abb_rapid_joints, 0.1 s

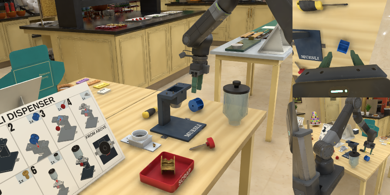R joints 23 51 81 11 47 -22, 541 -239 869, 7 12 -99, -14 -98 -13, 60. Torso joints 489. Base. Camera 281 1008 1325, 35 -86 -36, -93 -36 -6
MoveAbsJ [22.8,51.2,80.8,10.8,47.2,-22.0], vmax, fine, tool0;
g_MoveTo 59.8;
Set_torso [489.4];
Set_base [0.0,0.0,0.0];

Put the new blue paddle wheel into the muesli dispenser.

MoveAbsJ [20.4,52.0,82.0,3.1,45.4,1.1], vmax, fine, tool0;
Set_base [0.0,0.1,0.0];
